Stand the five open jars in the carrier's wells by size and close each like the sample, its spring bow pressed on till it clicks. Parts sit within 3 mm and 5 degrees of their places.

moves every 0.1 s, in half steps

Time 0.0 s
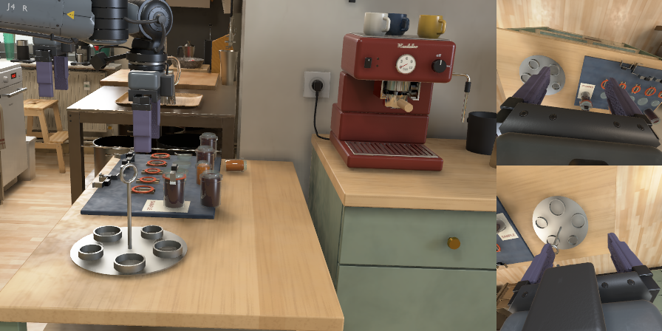C516 R457561495500600500500500400094e380499447 L396550556500600500499500600094e307508545

hold
B505501500
B517502500
B533504500
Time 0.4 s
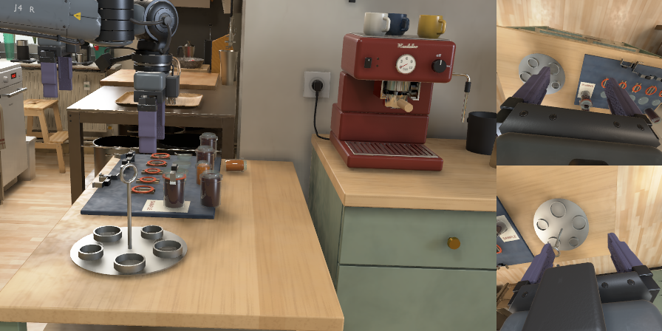C516 R461562495500600500500500400094e383499447 L400550557500600500499500600094e310507546

B545506500
B550507500
B548507499
B539505499
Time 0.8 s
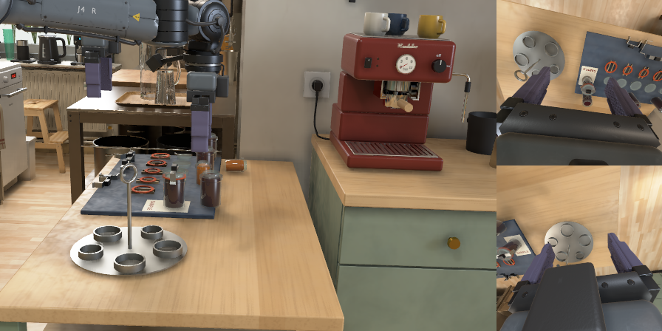C516 R483561498500600500500500400094e404499450 L422550560500600500500500600094e331508549

B525503500
hold
hold
hold
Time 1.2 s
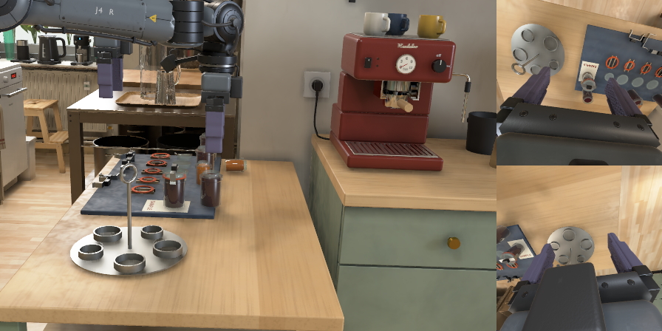C516 R486561499500600500500500400094e411499451 L426550560500600500499500600094e337508550

hold
hold
hold
hold
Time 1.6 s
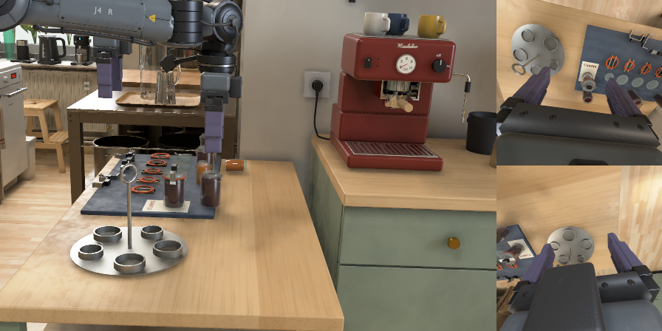C516 R486561499500600500500500400094e410499451 L426550560500600500499500600094e337508550

R501500498 L502502501500500500486
R499496490499500497500 L508508503
R495492478501500496500 L519518508500502500500
R492486457500502493500 L542526516500506500500
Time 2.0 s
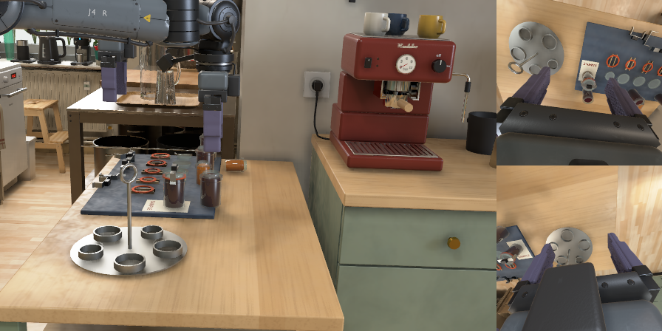C516 R486560495502600500500500400094e408501449 L429553562500600500501500600091e339508549

R492478440499502487500 L566530524500510500500
R489472421499502483500 L586528532500512500500
R486470412500504481500 L595522538500512500500
R486470407500504481500 L599516538501514498500
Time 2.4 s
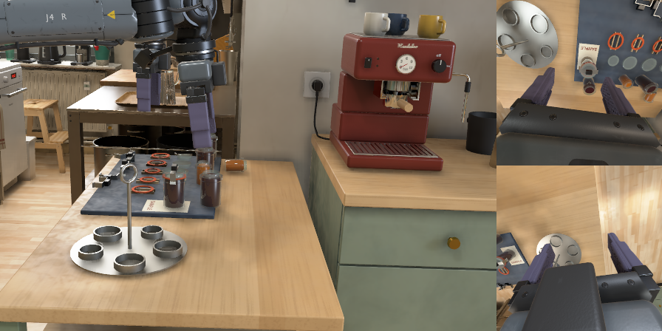C516 R483554480514599500497500400094e397508436 L446558568499600500509501600080e358513550

R486468407500502481500 L601510539501514498500
R485468406498502482500 L602506541501514498500
R486466407498504482500 L601504539501514498500
R487466406499504480500 L591504536500512500500
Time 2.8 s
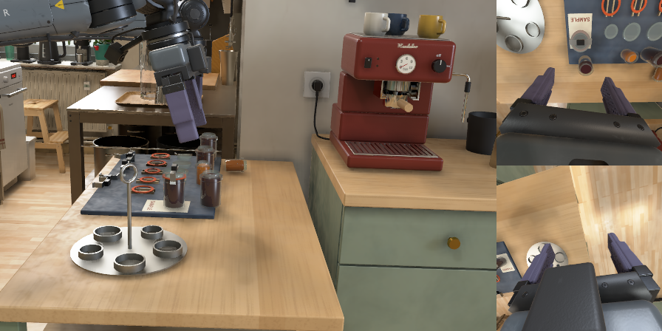C516 R480546457530595499495500400094e384512423 L471560577500600500521500598080e381513554

R486468405499504480500 L579502532500510500500
R485468406498504482500 L557500523501508498500
R486466407498502482500 L535500513
R485466406499502480500 L514502507
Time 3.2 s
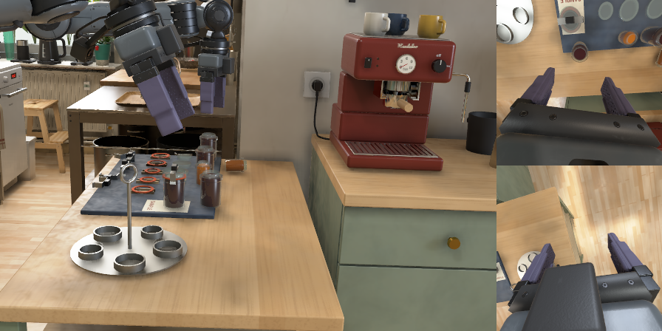C516 R477538436544590497493500400094e370513415 L482560582500600500525500597080e394509557

R485466409499504480500
R488470420499504483500
R490474431500502486500
R494482451499502490500
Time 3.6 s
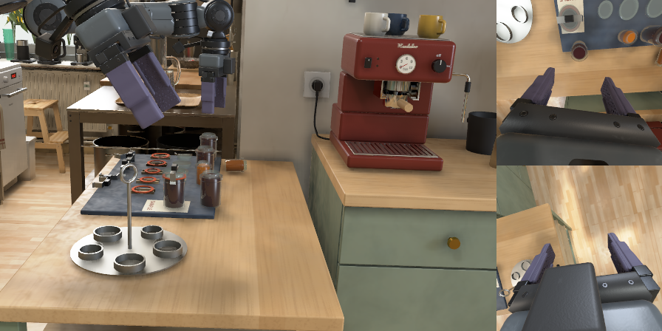C516 R474532419555584496491501400094e359513423 L482560582500600500525500597080e395509557

R496488469497502493500
R498494484 L501500498
hold
hold
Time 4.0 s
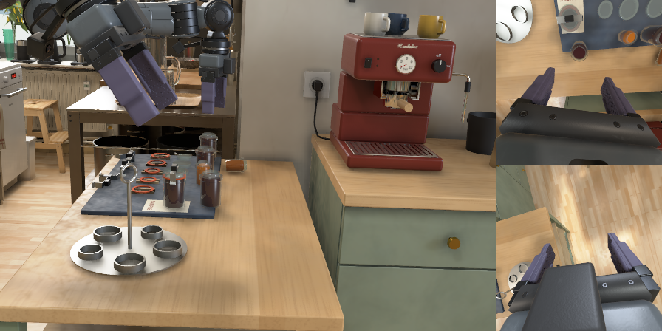C516 R473531416556582494490500400094e357513425 L482561582500600500525500597080e395509557

L500500500
R500508500e503508499 L500508500e500508500
R500520500e502520501 L500520500e500520500
R500532500e502534501 L500532500e500534500
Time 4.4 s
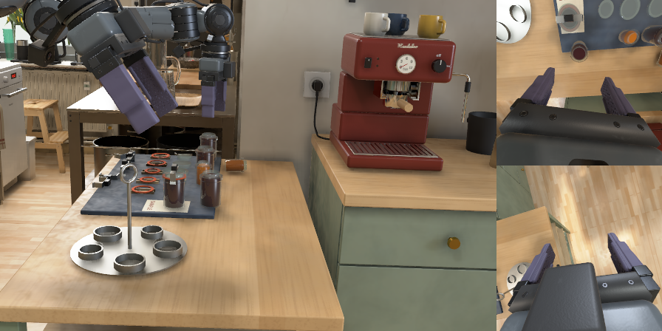C516 R473533416556582494491500400094e357515424 L482563582500600500525500597080e395511557

R500544500e499540497 L500544500e500540500
R500554500e495540485 L500554500e500542500
R500548500e497540491 L498548499e500540500
R500542500e500540500 L498540499e500540500
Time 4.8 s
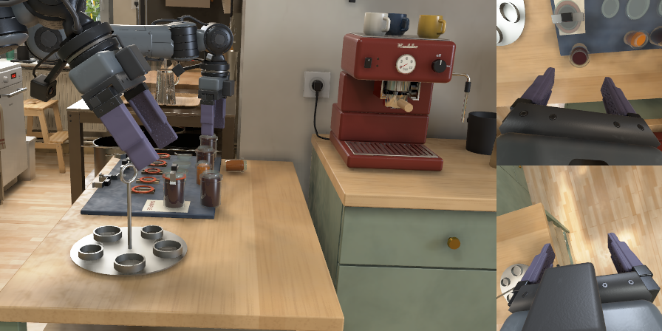C516 R473545416556582494490500400094e357524422 L482574582500600500525500597080e395520557

R500538500e502540504 L500536500e500540500
R500538500e502540501 L500538500e502540501
R500540500e501540498 L500542500e502540501
R500540500e502540501 L500540500e500540500
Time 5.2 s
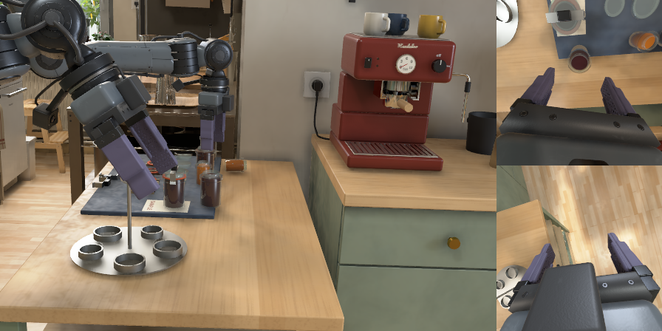C516 R473553416556582494490500400094e357533422 L482582582500600500525500597080e395529558

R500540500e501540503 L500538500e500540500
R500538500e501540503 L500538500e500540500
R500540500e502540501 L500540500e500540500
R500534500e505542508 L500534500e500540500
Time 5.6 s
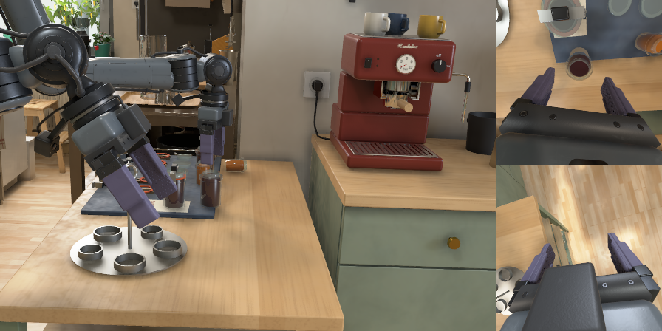C516 R473563416556583494491500400094e357542423 L482592582500600500525500597080e395538558

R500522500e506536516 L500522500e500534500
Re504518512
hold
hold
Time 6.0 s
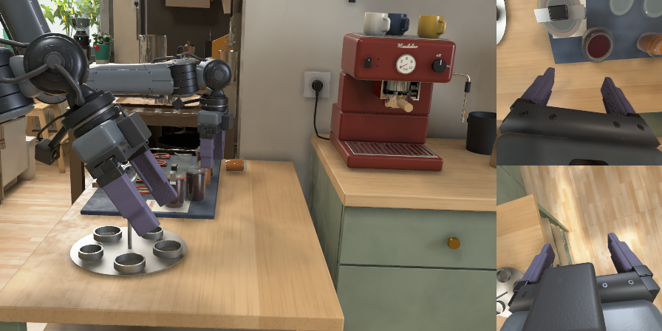C516 R473564416556582494490500400094e358546425 L482594582500600500525500597080e395543558

hold
hold
L499500502500496500500
L499500502500492500500
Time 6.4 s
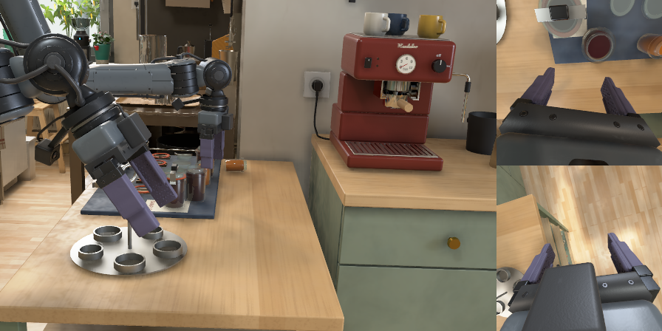C516 R473564416556582494490500400094e358546425 L482594582500600500523500597080e395543558

L495500504500482500500
L492500505500474500500
L491498506500468500500
L493498507500464500500
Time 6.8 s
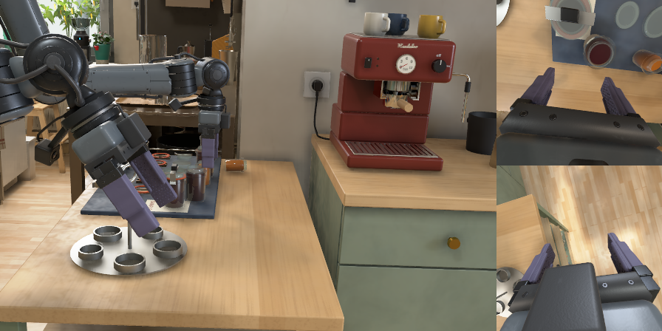C516 R473564416556582494490500400094e358546425 L480593583500600500502500600080e393543558

L493498507500464500500
L490498508500464500500
L490498508500464500500
L490498508500464500500
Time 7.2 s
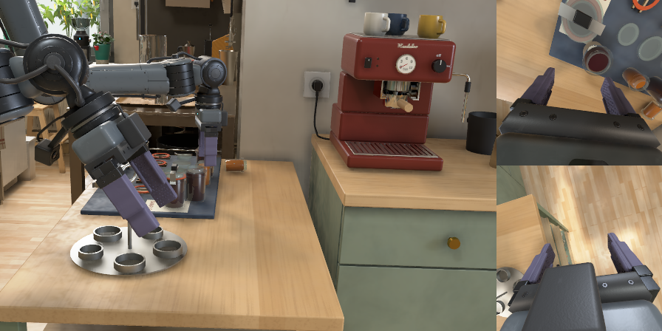C516 R473564416556582494490500400094e358546425 L478593585501600500474500597080e392543559

L490498508500462500500
L490498508499462502500
L491498506499464502500
L493498507500464500500
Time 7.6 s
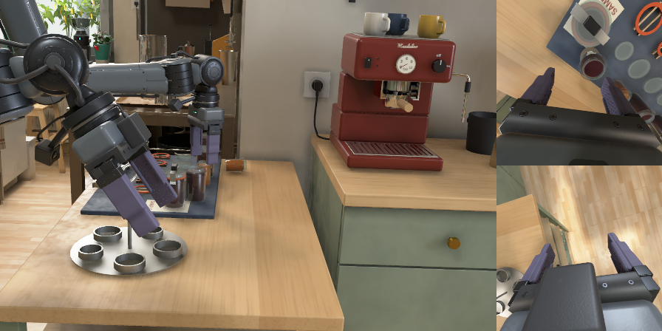C516 R473564416556582494490500400094e358546425 L476592586500600500448500585080e391543560

L491498506500464500500
L491498506502464501500
L490498508502462501500
L490498508500462500500
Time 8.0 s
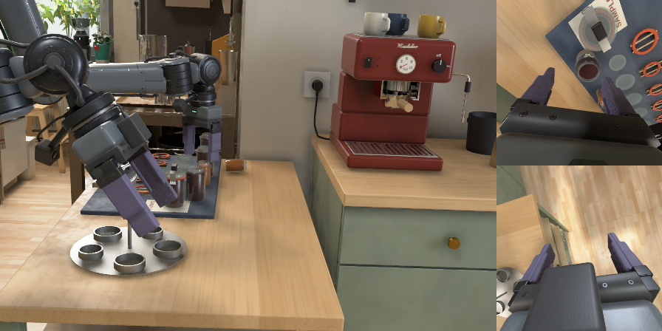C516 R473564416556582494490500400094e358546425 L474592588500600500425500567080e390544562

L490498508500464500500
L491498506500464500500
L491500506500464500500
L491502506500464500500
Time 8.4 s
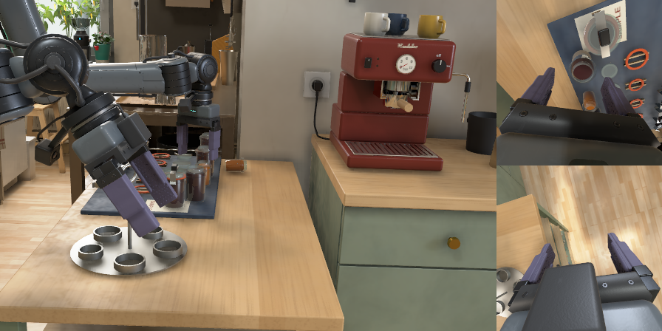C516 R473564416556582494490500400094e358546425 L472592589500600500410500543080e389544563

L493504507500468500500
L493510507500474500500
L497514505500482500500
L497516501500490500500
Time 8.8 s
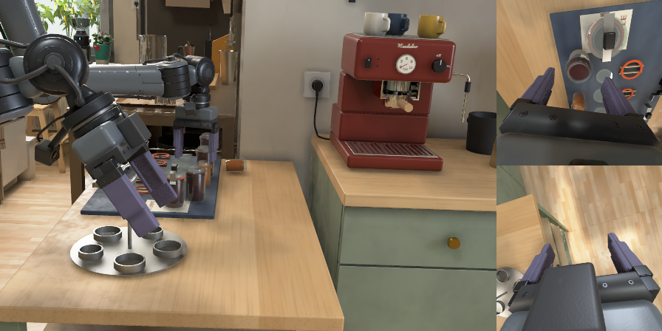C516 R473564416556582494490500400094e358546425 L471594591500600500404500527080e389544563

L498510499
hold
L502500501500500500500
hold
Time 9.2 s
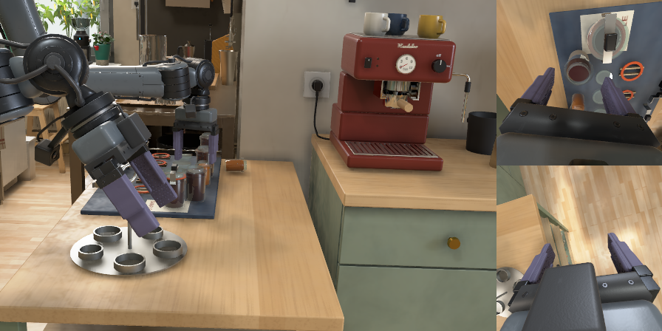C516 R473564416556582494490500400094e357546425 L471595591500600500403500525080e389544563

L500502500
L500510500
L500520500
L501532498
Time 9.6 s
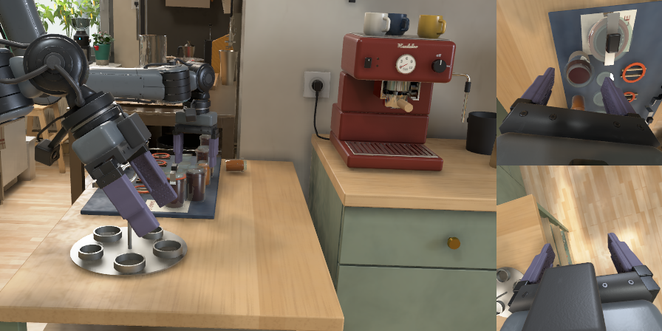C516 R473564416556582494490500400094e357546425 L471598591500600500403500525080e389544561

L501542498
L501536498
L500524500
hold
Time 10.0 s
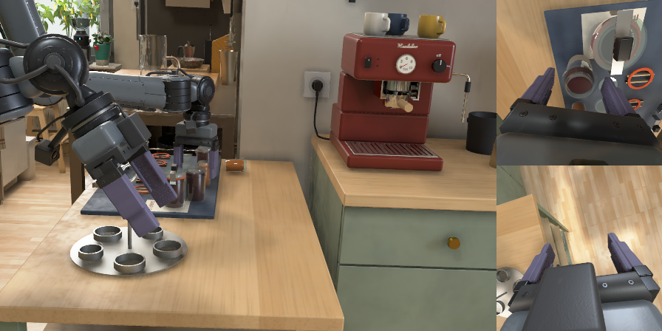C516 R473564416556582494490500400094e357546424 L471605590500600500403500526080e391544557

hold
L500500500
L500500500500500500495
hold
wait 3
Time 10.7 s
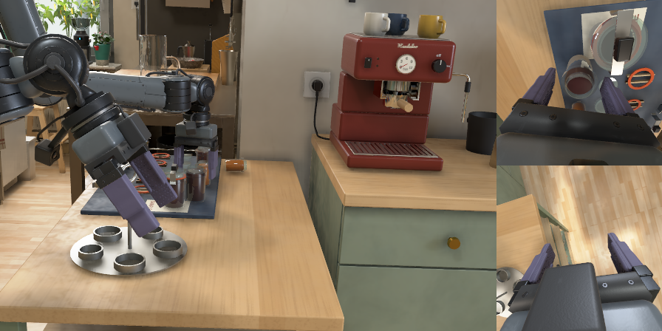C516 R473564416556582494490500400094e357546425 L471605590500600500403500526077e391544557

L500500500500500500495
hold
L500500500500500500495
hold
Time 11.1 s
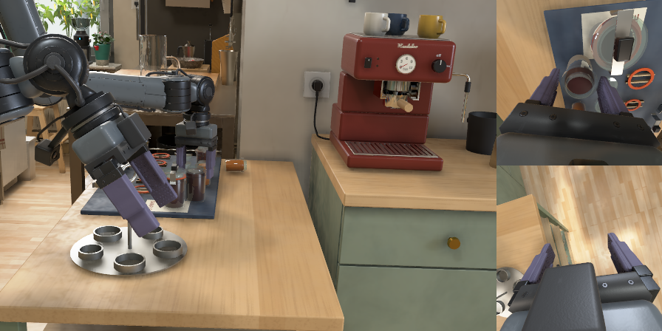C516 R473564416556582494490500400094e357546425 L471605590500600500403500526065e391544557

L500500500500500500495
hold
L500500500500500500495
hold
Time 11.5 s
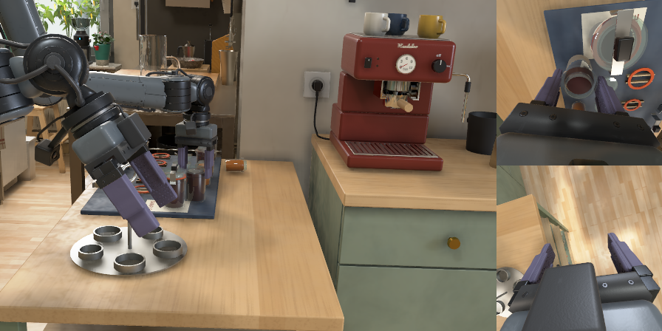C516 R473564416556582494490500400094e357546425 L471605590500600500403500526057e391544557

L500500500500500500495
hold
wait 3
L500488500
L500472500
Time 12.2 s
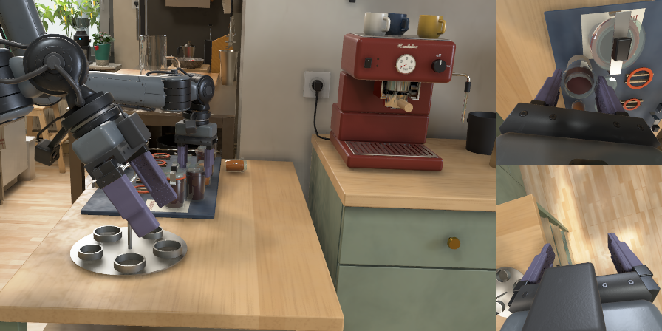C516 R473564416556582494490500400094e357546425 L471603590500600500403500526057e391544557

L501444503
L501420503
L502402501
L502396497
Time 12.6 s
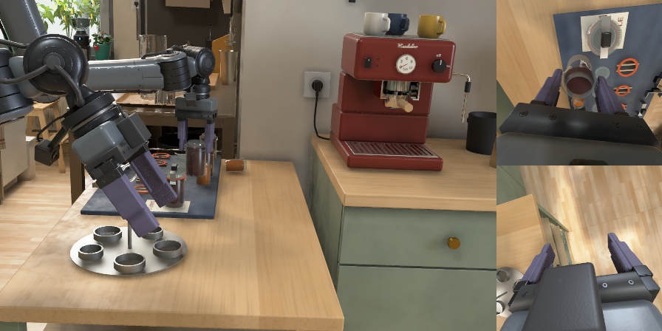C516 R473564416556582494490500400094e358546425 L471588590500600500403500526057e388543567

L506410487
L510434473500498500500
L516466453
L519494438500496500500
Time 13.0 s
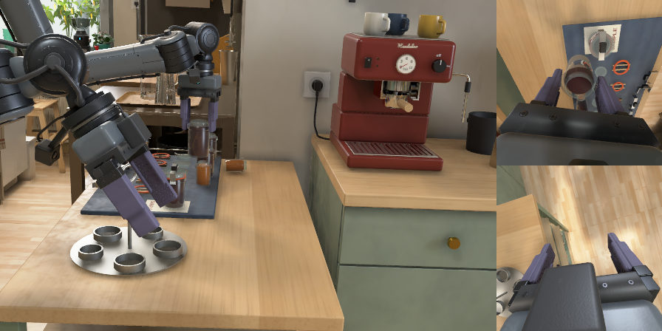C516 R473564416556582494490500400094e358546425 L474574583500600500403500524057e390541573

L520512418
L523516403500496500500
L520518396498494499500
L515520393498494499500
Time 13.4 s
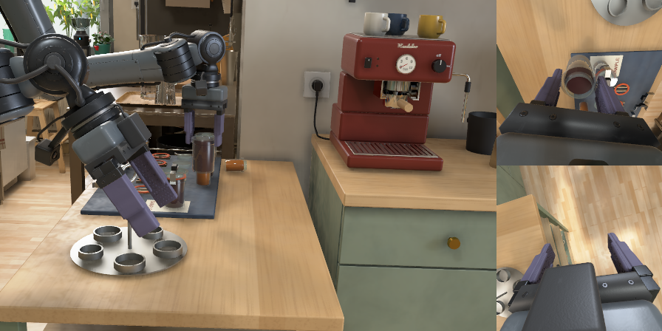C516 R473564416556582494490500400094e357546424 L478578561500600500402500520057e393542568

L509520394500496500500
L503518392500496500500
L496518392498496499500
L488520394498496499500
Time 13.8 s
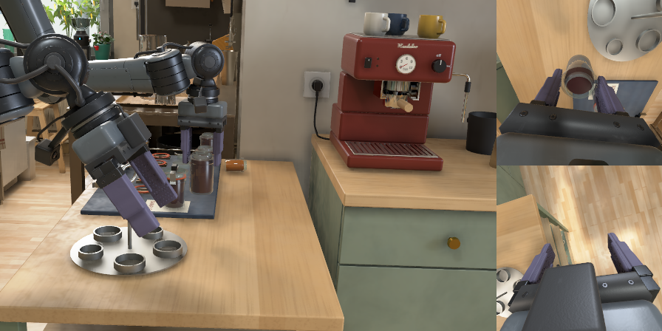C516 R473564416556582494490500400094e357546424 L478583537500600500401500517057e396542560

L481518394499494502500
L473518399500494500500
L461518403500496500500
L446520407499496502500
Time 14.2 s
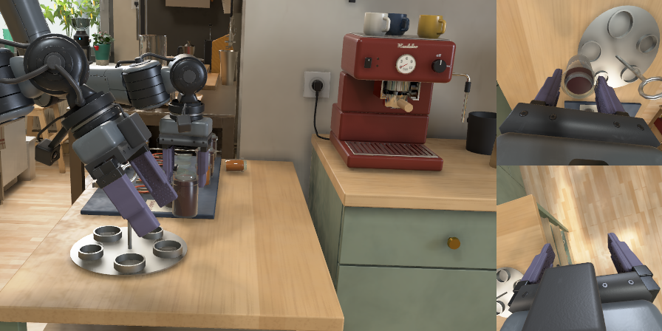C516 R473564416556582494490500400094e358546424 L470587515500600500401500513057e395543553

L435520417498494499500
L424520429
L422518444499496502500
L429518459499496502500
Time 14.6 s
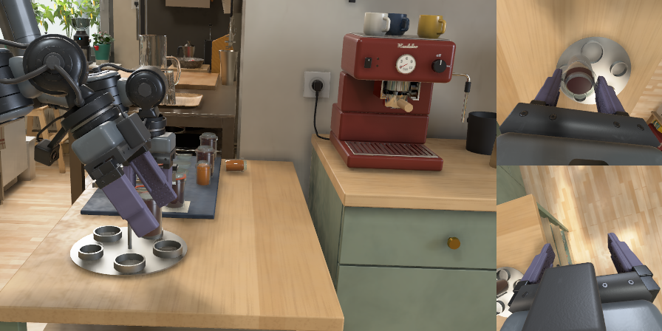C516 R473564416556583494490500400094e358546425 L454592500500600500400500509057e389545553

L448528473500496500500
L464540486
L483538494
L495530497
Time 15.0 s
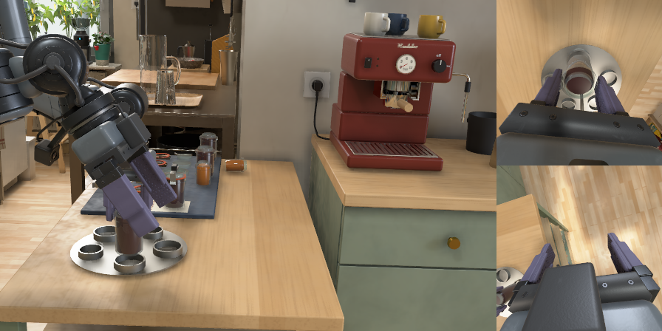C516 R473564416556583494490500400094e358546425 L447600497500600500400500508057e382546551

L500514500
hold
L502498501
hold
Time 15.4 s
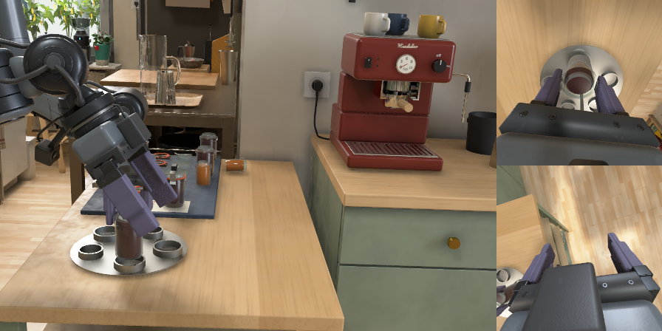C516 R473564416556582494490500400094e357546425 L447601497500600500400500508057e381546549

L501500498
L501504498
L501508498
L501508498
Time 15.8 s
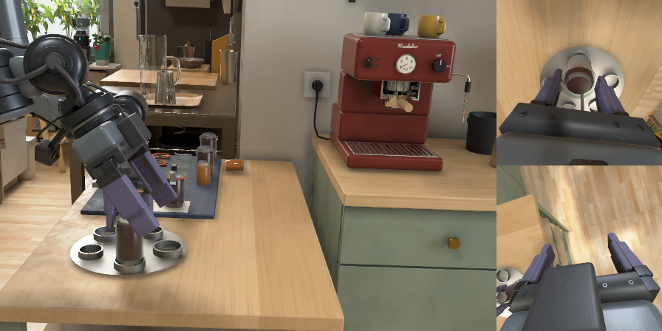C516 R473564416556582494490500400094e357546425 L447602497500600500400500508057e380546548

L501510498
L500510500
L500510500
L500510500
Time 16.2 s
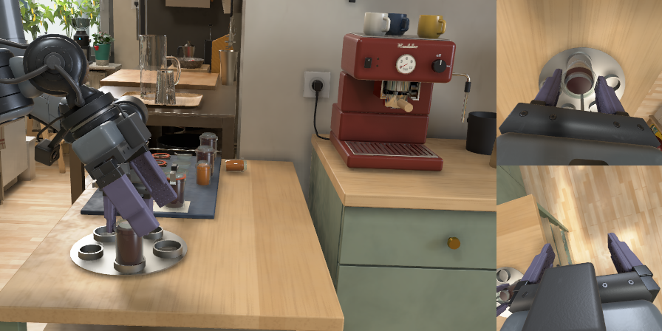C516 R473564416556582494490500400094e357546425 L447605497500600500400500508057e379546546

L500508500
L500508500
L500506500
L500504500
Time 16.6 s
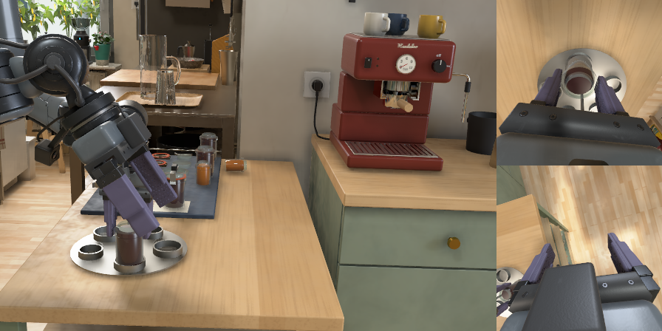C516 R473564416556582494490500400094e357546425 L447607497500600500400500508057e378546545

L500502500
hold
hold
L500498500
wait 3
L500500500500500500512
hold
L500500500
hold
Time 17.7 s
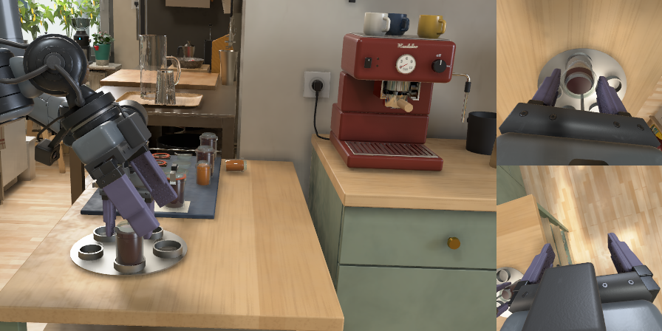C516 R473564416556582494490500400094e357546425 L447607497500600500400500508068e378546545

hold
hold
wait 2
L500490500
L502476501
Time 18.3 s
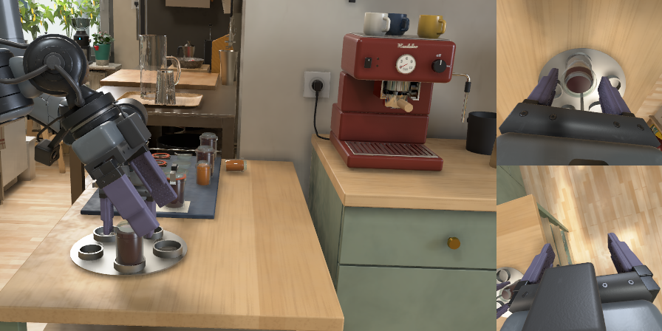C516 R473564416556582494490500400094e357546425 L447605497500600500400500508069e378546546

L509454504
L521436509
L541428522500502500500
L556428534
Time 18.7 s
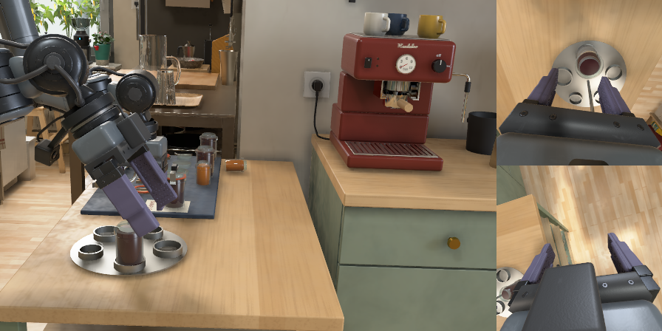C516 R473564416556582494490500400094e357546425 L454591500501600500400501509069e387545553

L564442551499504502500
L563458568
L549474582502504501500
L534482594
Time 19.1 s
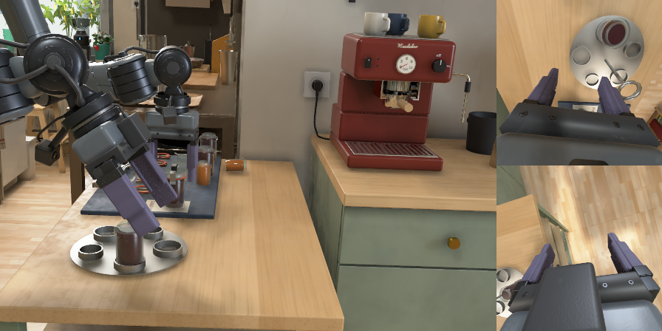C516 R473564416556582494490500400094e357546425 L466582516500600500401500512069e394543557

L518492600500504500500
L509498604500504500500
L502502604500504500500
L497506603500504500500
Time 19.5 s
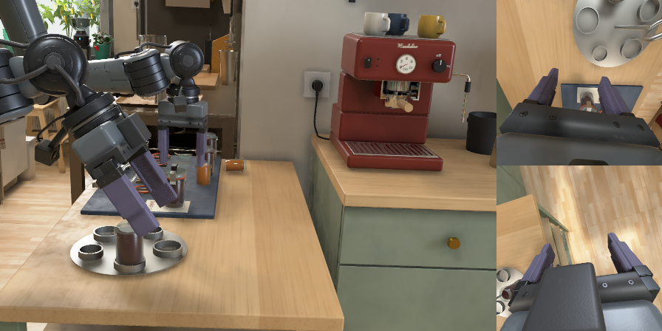C516 R473564416556582494490500400094e358546425 L468582539500600499401500515069e389543564

L497510603501504498500
L497512603503504499500
L497514603502504501500
L500516603
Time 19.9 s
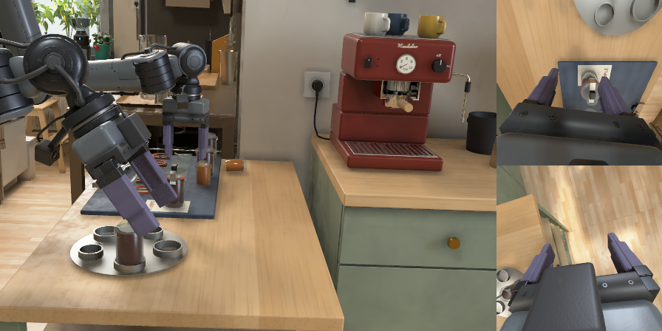C516 R473564416556582494490500400094e358546425 L468585562500600500402500518069e383544567

L501518601500504500500
L503520602
L505522601503504499500
L509520599503504499500
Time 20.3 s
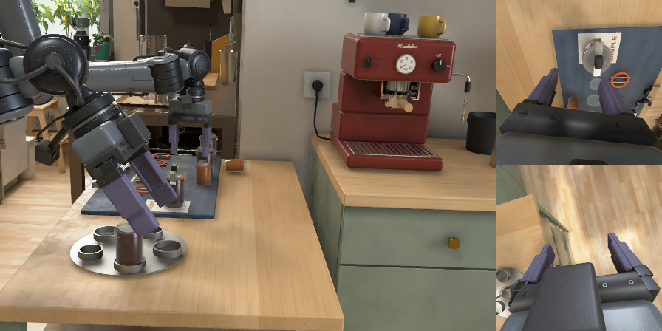C516 R473564416556582494490500400094e357546425 L468589585500600500402500521069e384544565

L513522601500504500500
L513524601500504500500
L514524600
L515524598503502499500
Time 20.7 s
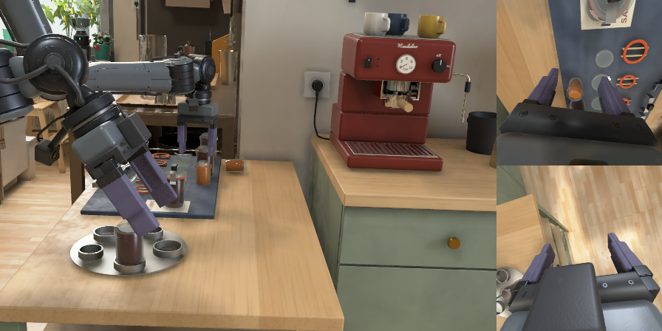C516 R473564416556582494490500400094e357546425 L471595607499600499403500523069e393542566

L515524591503504499500
L513524575
L509520551501502498500
L506516528
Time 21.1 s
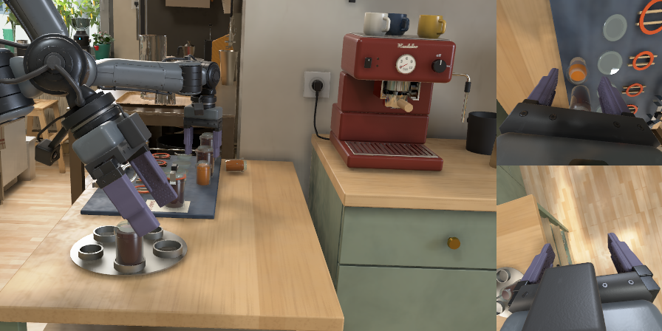C516 R473564416556582494490500400094e357546425 L473600621500600499403500525069e402538569

L503510509
L503502502
hold
hold
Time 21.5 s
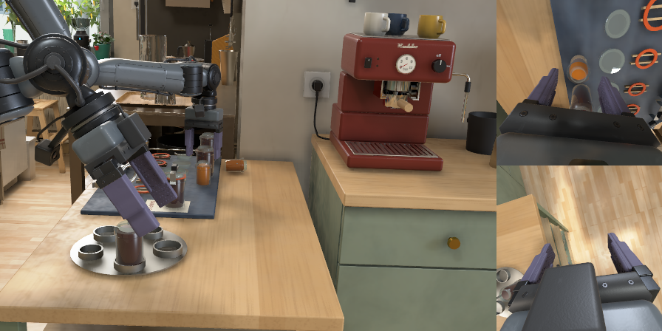C516 R473564416556582494490500400094e357546425 L474601622500600500403500525069e403537570

L500508500
L500518500
L501532498
L503540499
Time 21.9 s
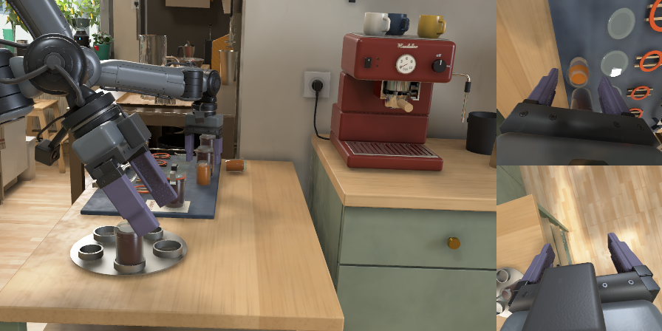C516 R473564416556582494490500400094e357546425 L474605622500600500403500525069e404537569

L502534501
L502522501
L500510500
hold
